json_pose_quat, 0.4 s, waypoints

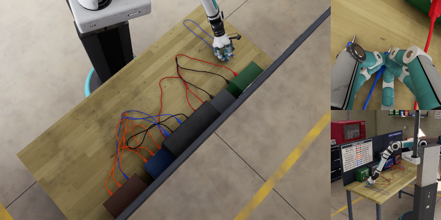R 344 605 24, 65 15 -75, -1 -98 -21, 6, tips 0 -11 142, 7 -3 140, 5 7 140, -4 12 143, -11 -8 143. Base. Camera 894 -44 1351, -27 15 -95, 37 93 4
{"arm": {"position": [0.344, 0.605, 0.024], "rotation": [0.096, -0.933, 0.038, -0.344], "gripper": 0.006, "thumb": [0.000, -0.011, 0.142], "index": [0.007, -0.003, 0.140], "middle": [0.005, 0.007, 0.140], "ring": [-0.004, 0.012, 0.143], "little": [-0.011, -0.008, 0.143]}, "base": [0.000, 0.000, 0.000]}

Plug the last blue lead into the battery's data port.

{"arm": {"position": [0.343, 0.604, 0.026], "gripper": 0.000, "thumb": [0.000, 0.001, 0.133], "index": [-0.009, 0.003, 0.126], "middle": [-0.006, -0.008, 0.128], "ring": [0.007, -0.009, 0.125], "little": [0.010, 0.005, 0.126]}}
